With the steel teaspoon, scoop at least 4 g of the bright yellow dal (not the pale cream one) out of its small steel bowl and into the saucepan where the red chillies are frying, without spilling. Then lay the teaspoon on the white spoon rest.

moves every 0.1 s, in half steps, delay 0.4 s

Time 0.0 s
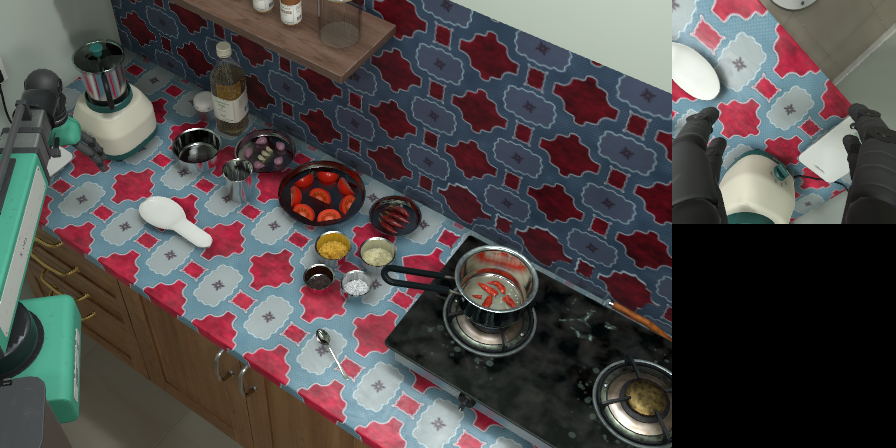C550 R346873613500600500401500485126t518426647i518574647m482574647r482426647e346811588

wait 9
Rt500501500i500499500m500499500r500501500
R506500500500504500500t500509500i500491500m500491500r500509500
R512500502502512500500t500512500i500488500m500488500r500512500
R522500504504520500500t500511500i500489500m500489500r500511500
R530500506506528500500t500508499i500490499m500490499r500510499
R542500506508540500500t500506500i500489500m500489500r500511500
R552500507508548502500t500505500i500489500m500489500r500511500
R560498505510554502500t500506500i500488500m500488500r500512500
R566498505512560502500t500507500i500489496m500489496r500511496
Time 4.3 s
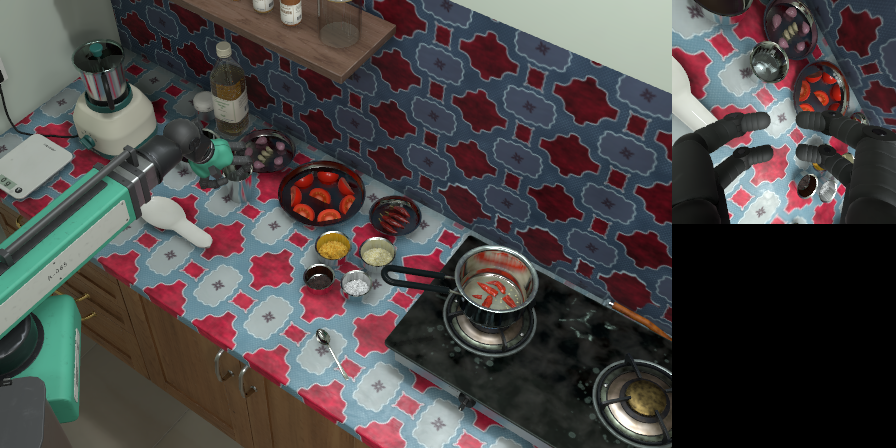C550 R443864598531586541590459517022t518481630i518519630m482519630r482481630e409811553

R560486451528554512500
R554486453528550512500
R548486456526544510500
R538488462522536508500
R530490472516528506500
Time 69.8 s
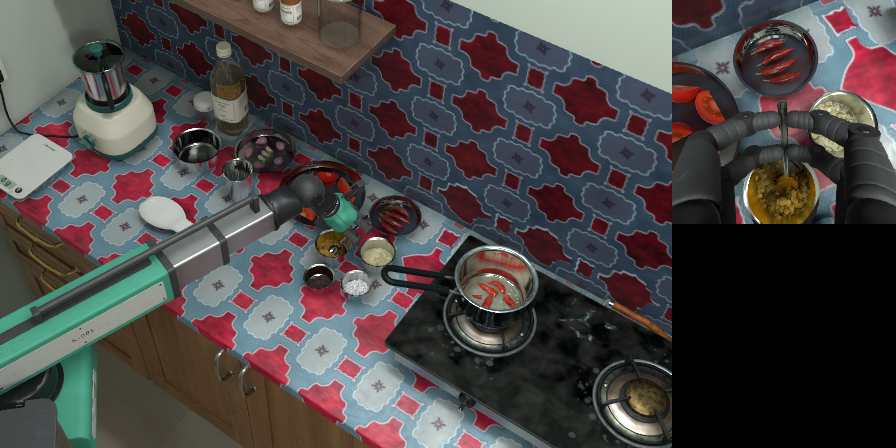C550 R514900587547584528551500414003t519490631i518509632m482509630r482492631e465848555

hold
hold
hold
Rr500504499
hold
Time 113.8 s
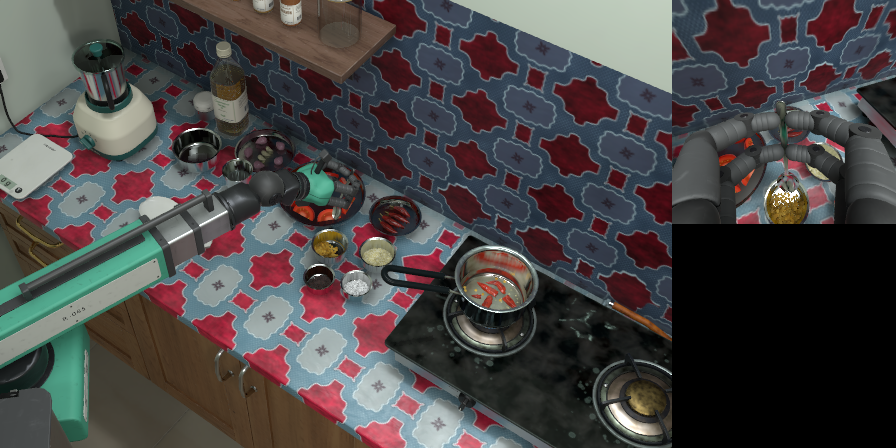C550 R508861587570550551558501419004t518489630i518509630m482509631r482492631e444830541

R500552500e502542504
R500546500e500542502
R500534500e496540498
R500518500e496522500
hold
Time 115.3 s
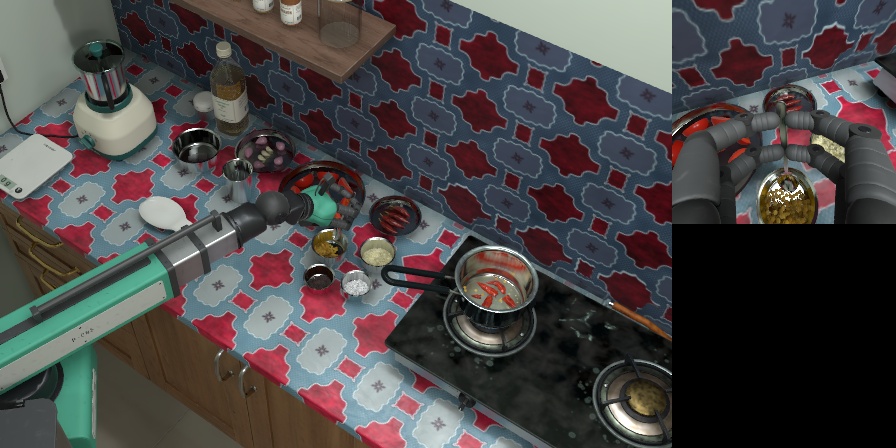C550 R509883589568556548557501418004t518489630i518509630m482509631r482492631e447848544

R508532506486500520500
R502524502488500516500
R498516498492500512500t500504497i500495497m500497498r500503497
R492508494496500506500
R488502492
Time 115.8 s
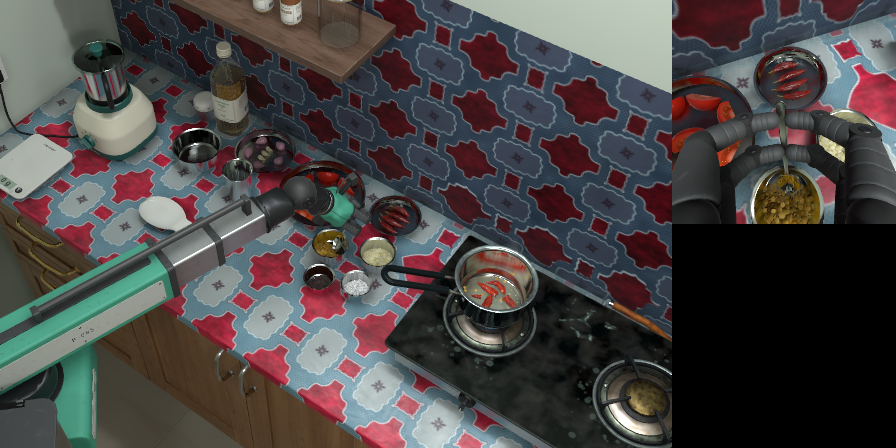C550 R513896591551578537557501418004t518489630i518509630m482508631r482492631e462848554

R486500492
R488500492
R488500490
R488500490
R490500492
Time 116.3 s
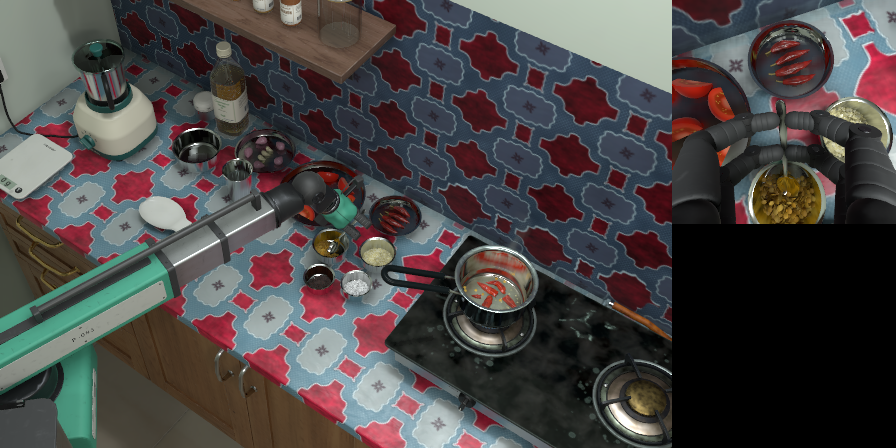C550 R512900590544584531557501418004t518489630i518509630m482508630r482491631e465848557

R492500494
R498500500
R506500504
R510500508
R510500506i500496498m500498500
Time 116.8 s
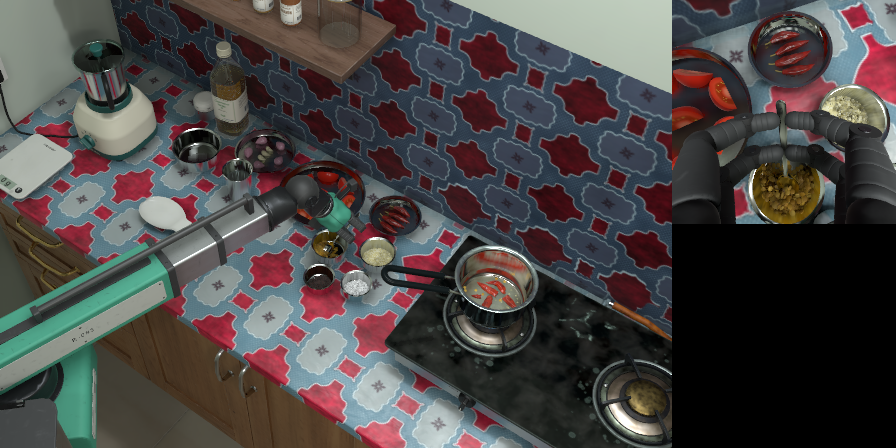C550 R509900588544584531557501418004t518489630i518509630m482508630r482491631e462848554

R502500502
R494500496
R488500492
R488500492
R492502494500500500500
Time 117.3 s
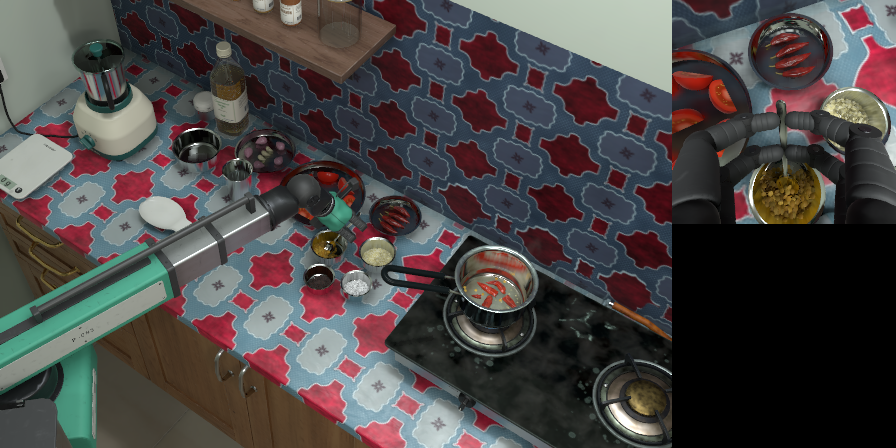C550 R510900589544584531557501418004t518489630i518509630m482508630r482491631e463848555

R496502496500500502500
R500502498498500502500
R502502502
R504502504
R506500504
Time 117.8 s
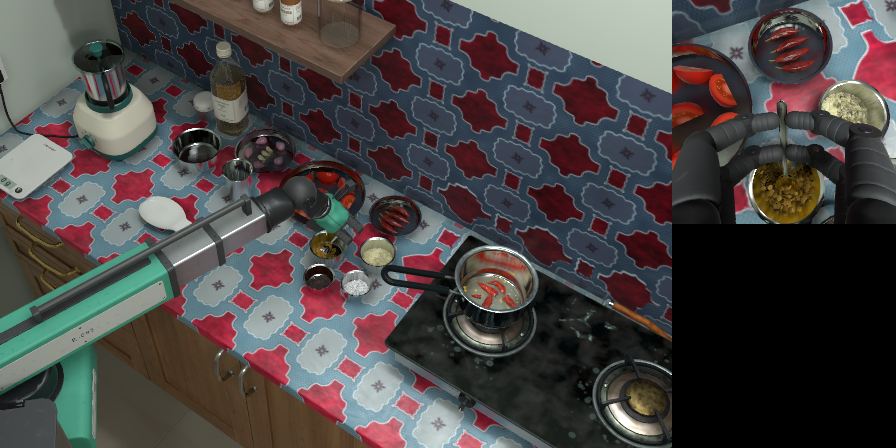C550 R508900587544584531557501418004t518489630i518509630m482508630r482491630e461848554

hold
R502498502
hold
Ri500494497r500504499
hold
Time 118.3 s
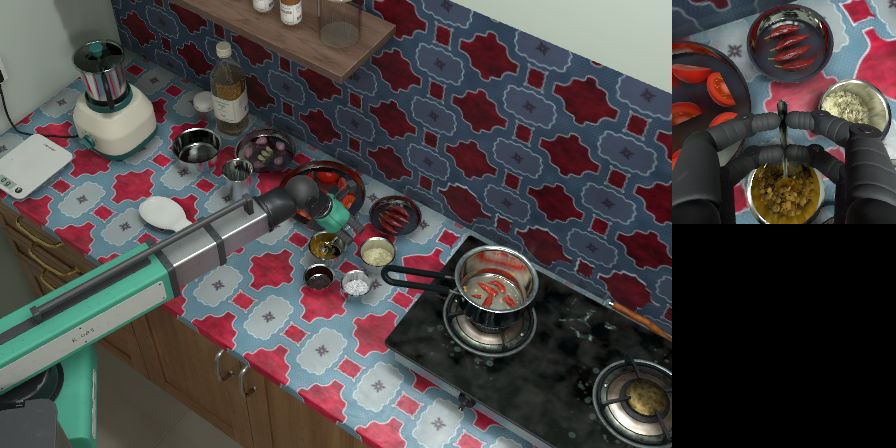C550 R508901588543585530557500418004t518490630i518509630m482508630r482491630e462849554

hold
Rt500500501i500499500m500496497r500505497
Ri500499500
hold
R500500500500500502500i500499499
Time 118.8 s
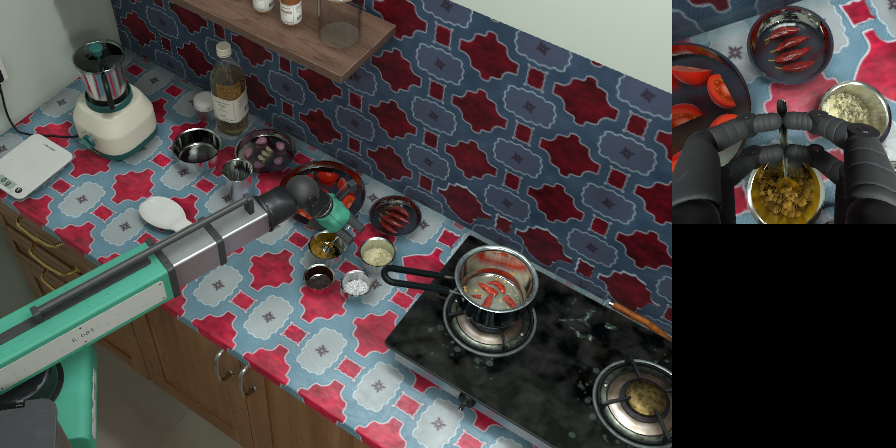C550 R508901588543585530557500418000t518492628i518506629m482509631r482492631e462848554

R500498500
R500500500
hold
hold
hold
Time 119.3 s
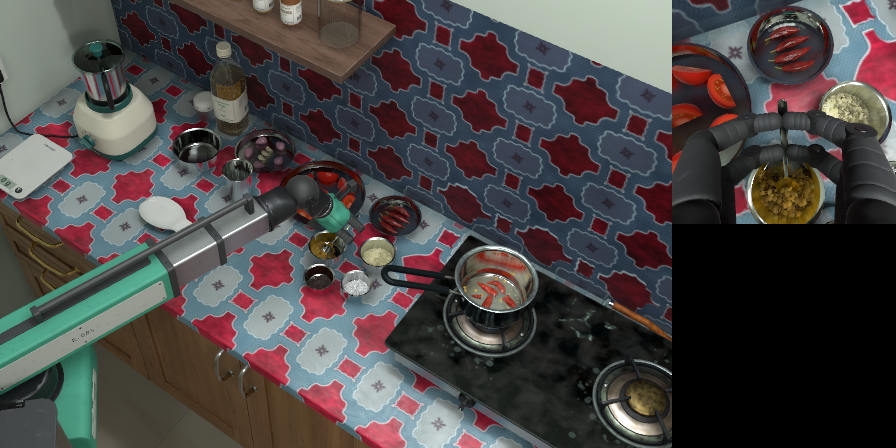C550 R508901588543585530557501418000t518491629i518506629m482509630r482492631e462848554

hold
hold
hold
R500498500
R500490500e498490500
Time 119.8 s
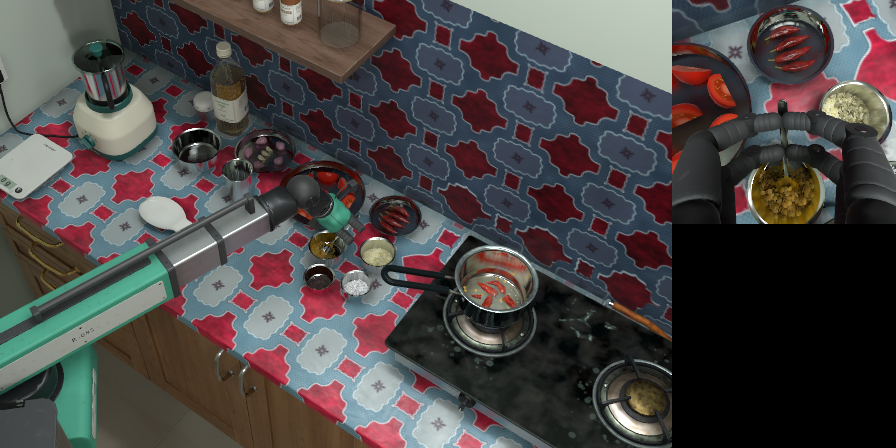C550 R508901588542585530557501418000t518491629i518506629m482509630r482492631e462848554

R500480500e498480500
R500470500e498470500
R500460500e498462498
R500452500e496458498
R500444500e494456496
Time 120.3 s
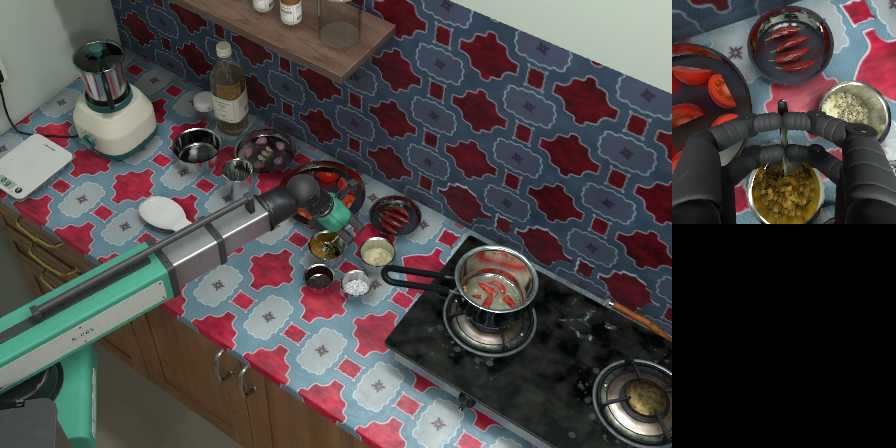C550 R508900588542585530557501418000t518492629i518506629m482509630r482492631e462847554

R500444500e492458496
R500448500e496458498
R500448500e498458500
R500448500e498458500
R500450500e500458500
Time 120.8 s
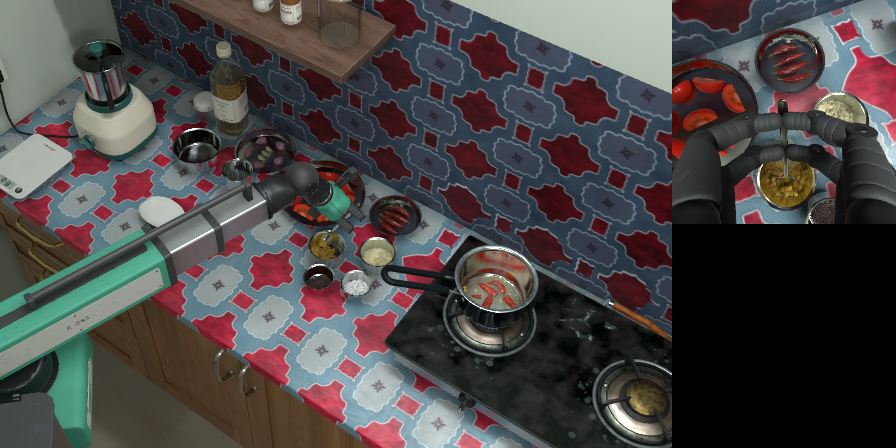C550 R508889588543585531557501418000t518492629i518506629m482509630r482492631e462837554

R500446500e498458498
R500446500e498458498
R500448500e498458500
R500450500e500458500
R500448500e498458500
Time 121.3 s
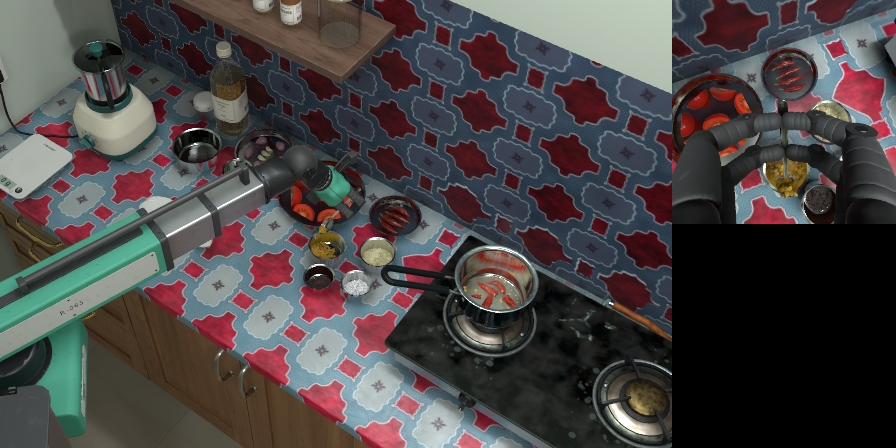C550 R508876588544584531557501418000t518492629i518506629m482509630r482492631e461824554

R500450500e500458500
R500450500e500458500
R500448500e498458498
R500448500e498458498
R500448500e498458500
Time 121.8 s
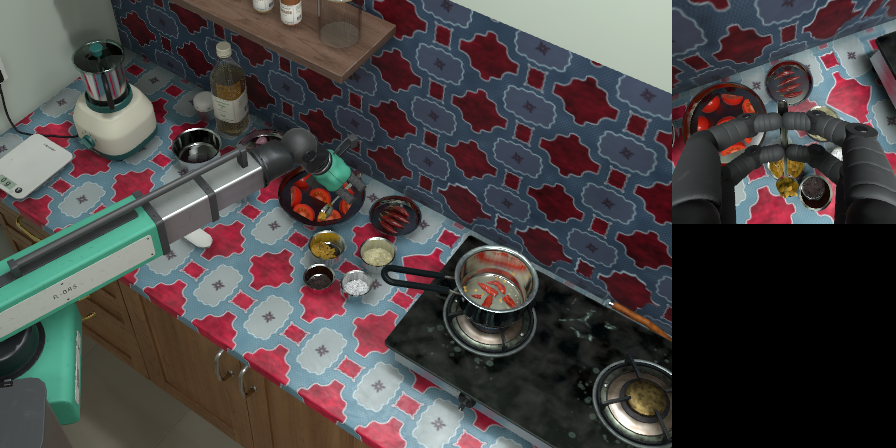C550 R508864588544584531557501418000t518492629i518506629m482509630r482492631e461812554

R500450500e500458500
R500456500e502458502
R500466500e506462504
R500478500e502476502
R500492500
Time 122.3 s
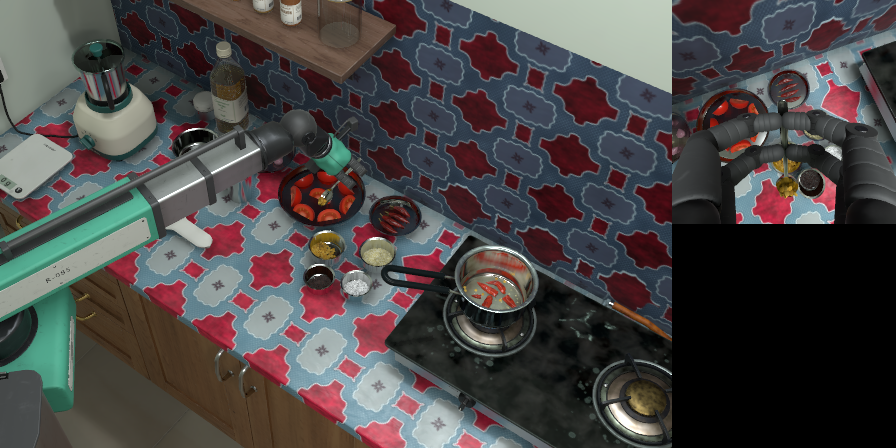C550 R508851588544584531557501418000t518492629i518506629m482509630r482492631e461799554

hold
hold
hold
R502502498498500502500
R506504498496500504500
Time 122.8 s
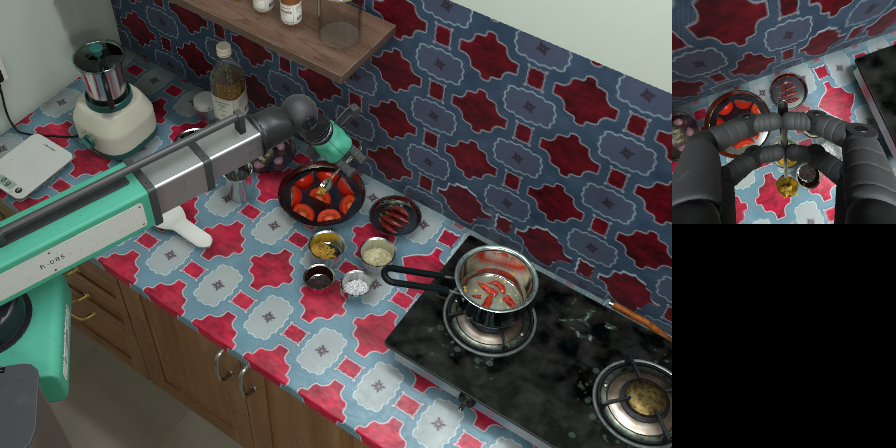C550 R508843588542585530557501418000t518492629i518506629m482509630r482492631e462791554

R512510496494502508500
R518514494490502512500
R530518490488504516500
R542518486488504518500
R554518481488506518500
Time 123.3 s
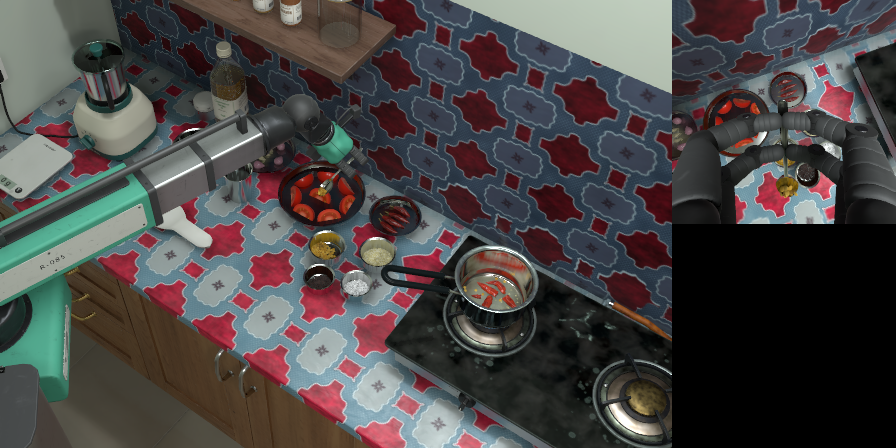C550 R509844588541586529557500418000t518492629i518506629m482509630r482492631e463791555

R566516475488506518500
R578512471490506516500
R586508467492508512500
R592506465494510510500
R596504463496510508500
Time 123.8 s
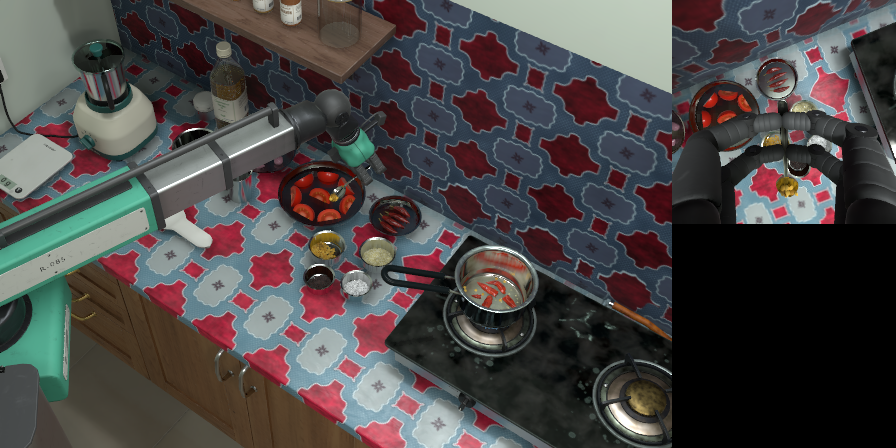C550 R518849584529594519554500416000t518492629i518506629m482509630r482492631e480791559

R598504459496510506500
R598502457496510504500
R602500455498510502500
R604500455500510500500
R602500453500512500500
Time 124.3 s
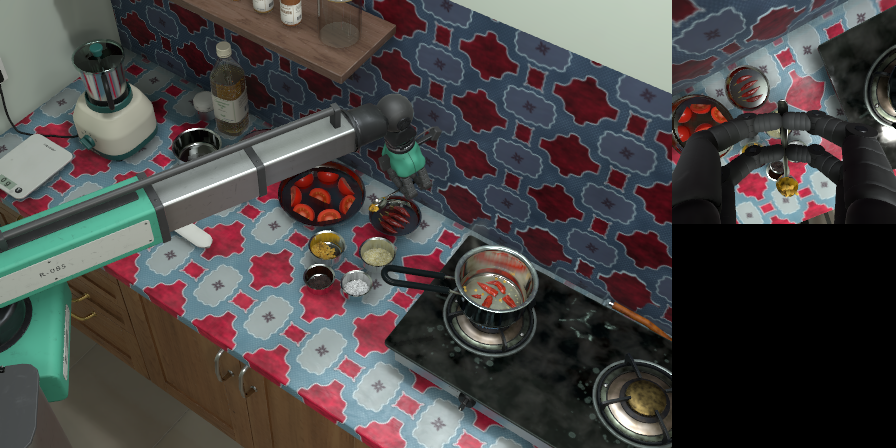C550 R543851574518598510547501412000t518492629i518506629m482509630r482492631e509791556

R600500449498512500500
R599500447500512498500
R599500445500512498500
R593500439500510498500
R585498435500510496500
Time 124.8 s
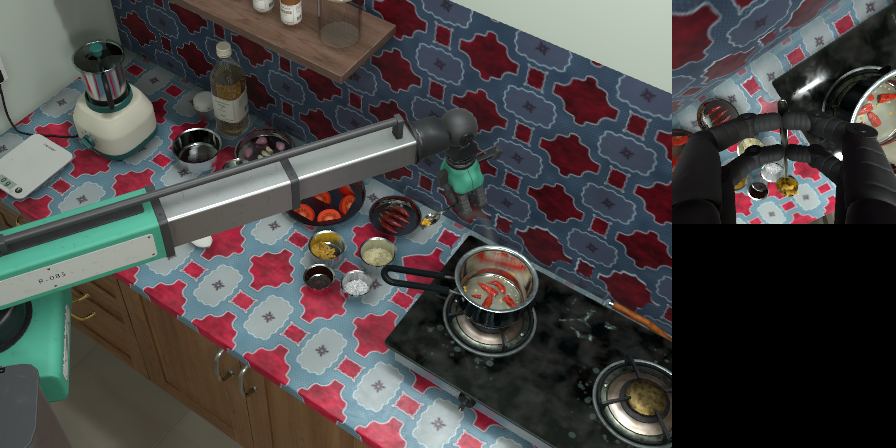C550 R571852562517598507538500407000t518492629i518506629m482509630r482492631e538791548

R573496429502510490500
R559494427504510486500
R543488428506508480500
R527484432506506474500
R507474444508504466500
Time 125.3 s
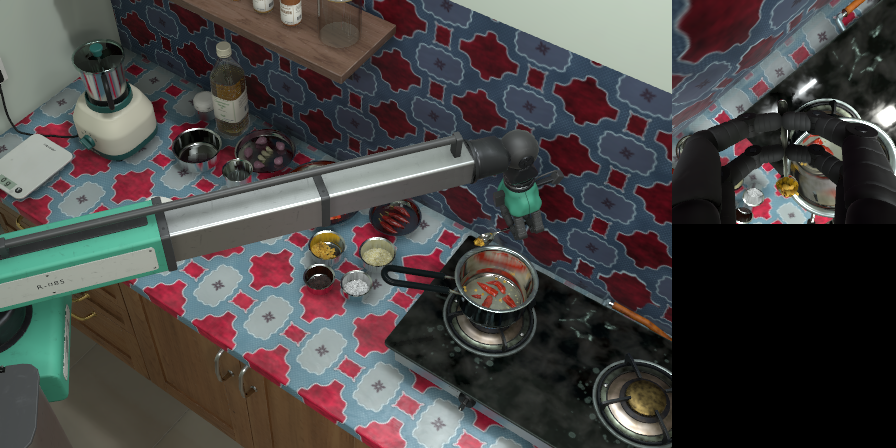C550 R598851545519598505527500404000t518492629i518506629m482509630r482492631e562791535

R496466454508502460500
R484456468508502458500
R476448478510502456500
R468440486510500454500
R464434490510500454500
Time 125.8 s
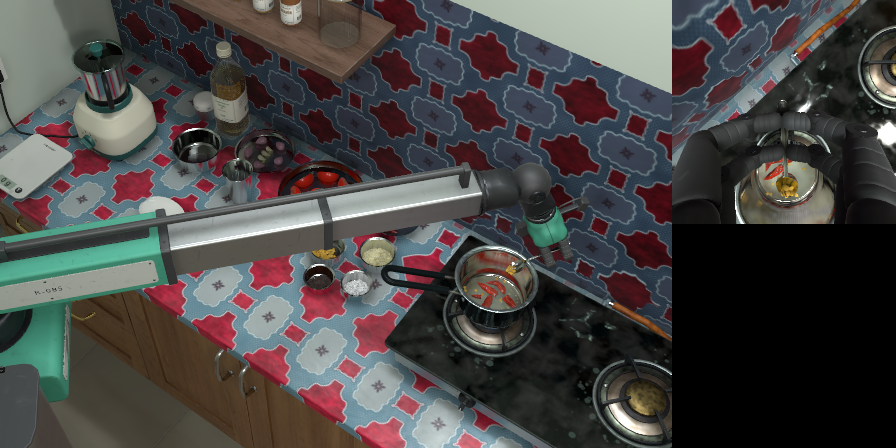C550 R609847527540591509521501402000t518492629i518506629m482509630r482492631e560791516

R464436492508500458500
R464440492508500464500
R470450494506500470500
R474460494504500478500
R482472496504500484500
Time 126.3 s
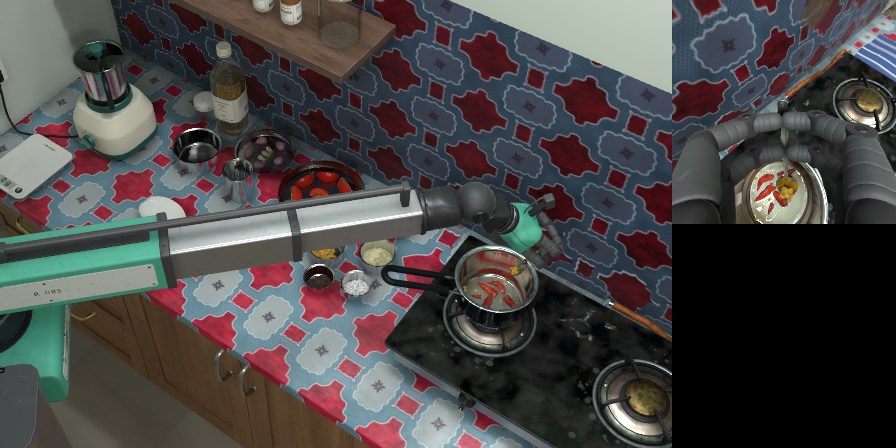C550 R603832521573566516520501402000t518492629i518506629m482509630r482492631e533791506

R490482498502500490500
R496492500
hold
hold
hold
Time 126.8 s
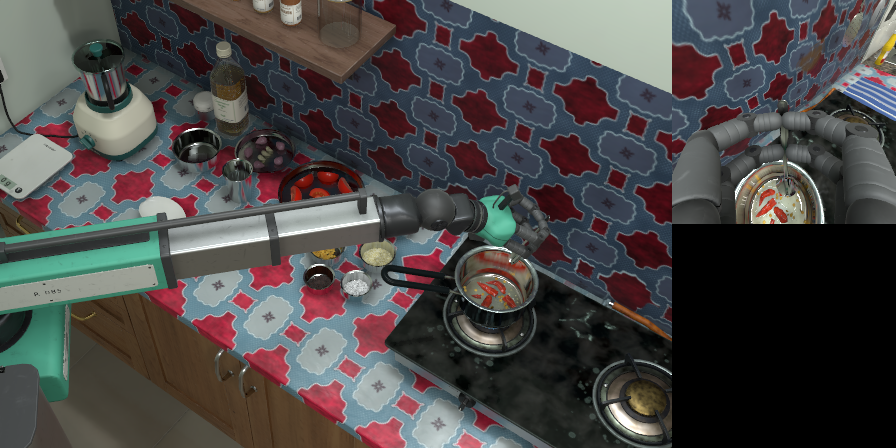C550 R595818519588545519520501402000t518492629i518506629m482509630r482492631e517791503

R500500500502500500500
hold
hold
hold
hold
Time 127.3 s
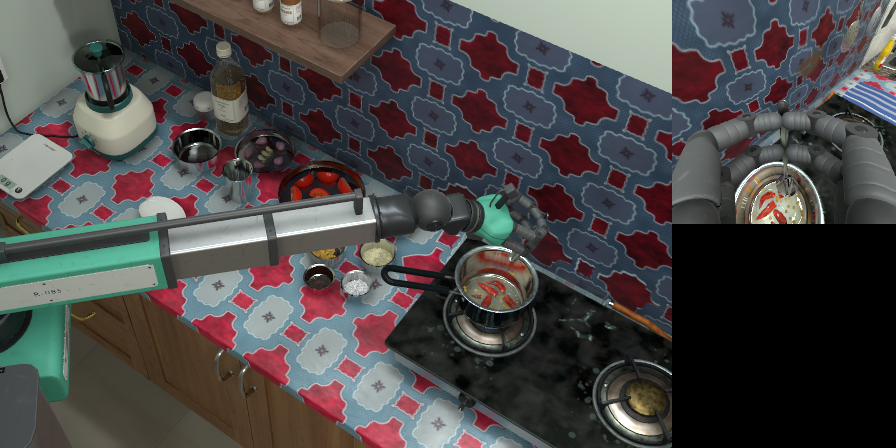C550 R595817519588543519520501402000t518492629i518506629m482509630r482492631e516791503

hold
hold
R492502510
R480502526500498502500
R462504546
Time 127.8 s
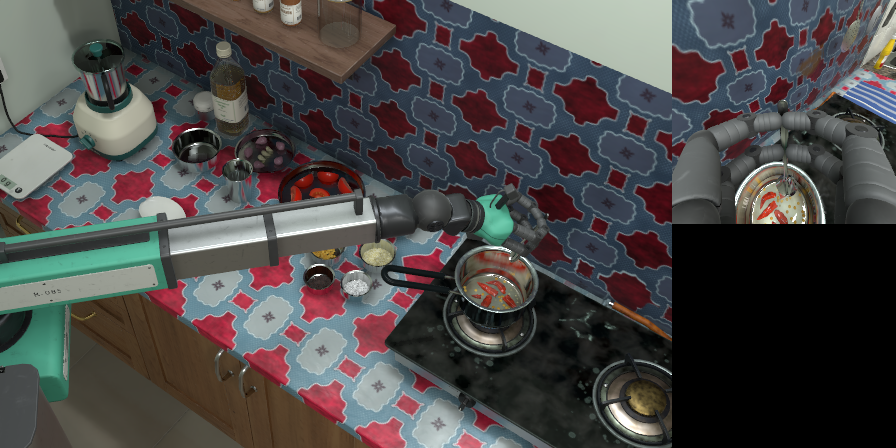C550 R595817519588543519520501402000t518492629i518506629m482509630r482492631e516791503

R447504565500496502500
R431506581500494502500
R419506589500494504500
R413506589500494504500
R411506587500494504500
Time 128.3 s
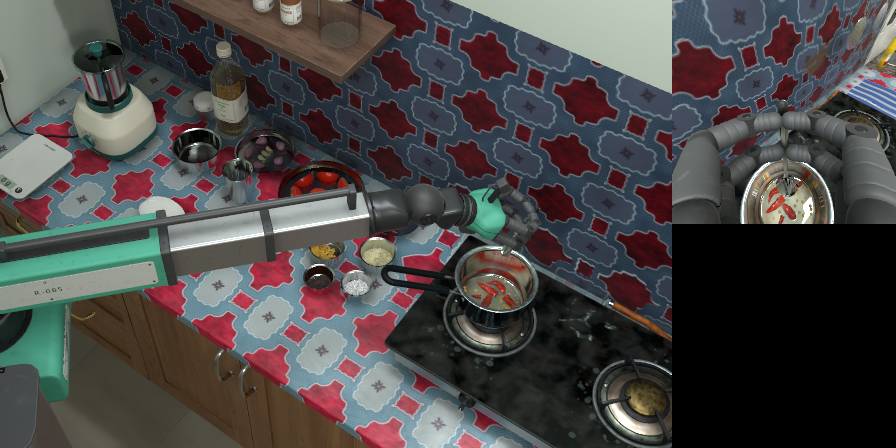C550 R590818525588544520521502402000t518492629i518506629m482509630r482492631e512791507

R409504583500494502500
R405504579500496502500
R401504575500496502500
R401502573500494502500
R399502567500494500500
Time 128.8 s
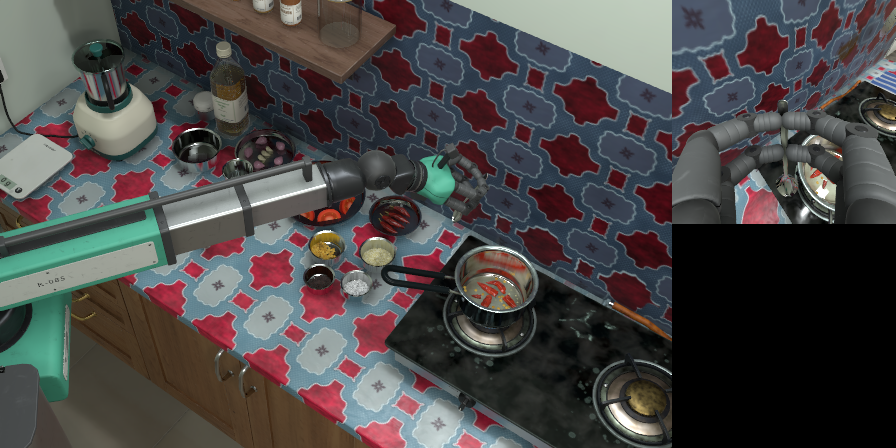C550 R568819549585546524526502404000t518492629i518506629m482509630r482492631e492791525

R395502563500494500500
R395500557
R395498553502496500500
R402498545502494500500
R418498535
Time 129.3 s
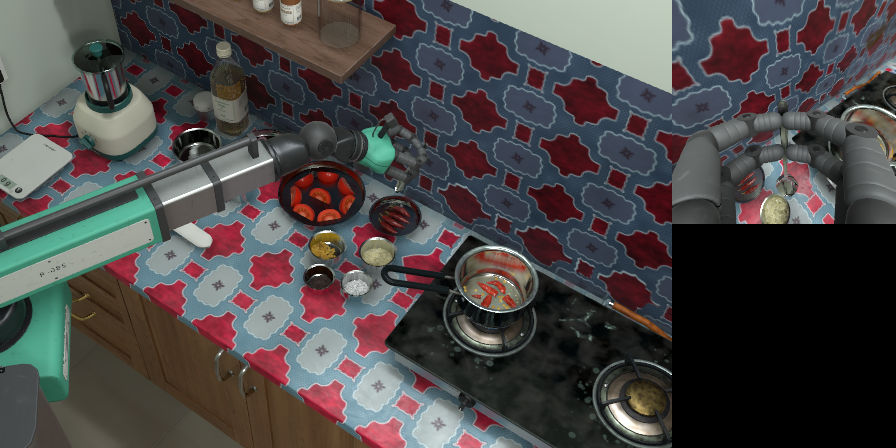C550 R540820570584547528531502405000t518492629i518506629m482509630r482492631e466791540

R442498523500498500500
R466498514500498500500
R484500506500498500500
hold
R500500500
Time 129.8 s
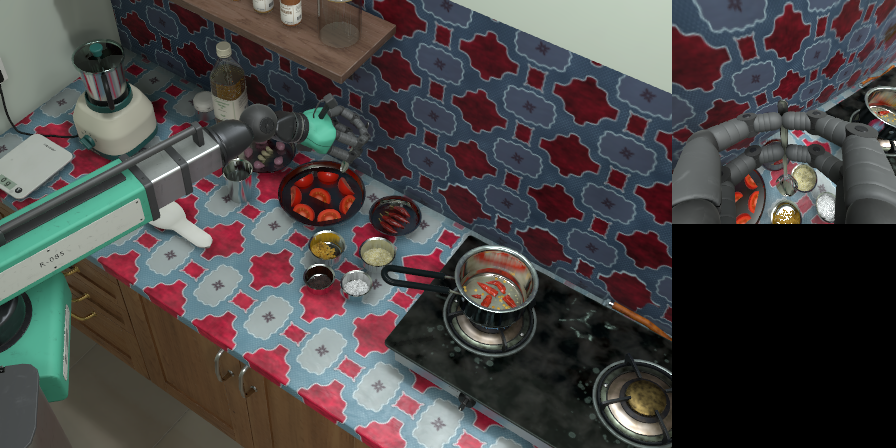C550 R512820583583546532534503406000t518492629i518506629m482509630r482492631e442791548

hold
hold
hold
R500502500
R500508500e500510500
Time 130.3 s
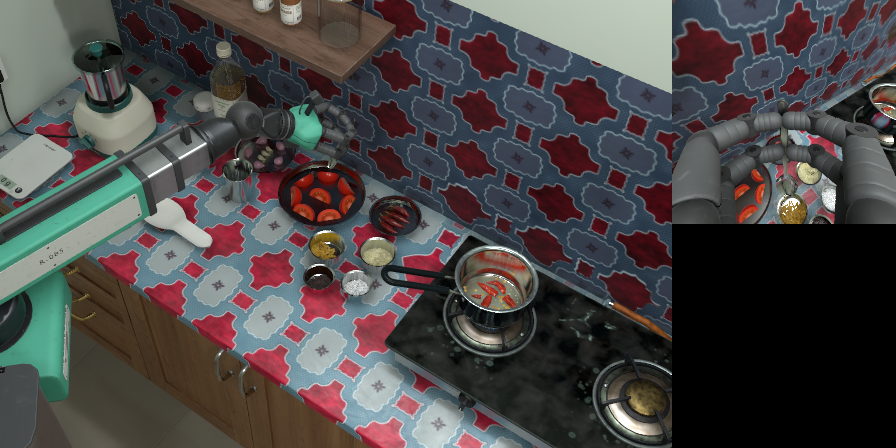C550 R507819585583546532535503406000t518492629i518506629m482509630r482492631e437791549

R500520500e500520500
R500530500e500532500
R500538500e500536500
R500546500e502540500
R500554500e504542502
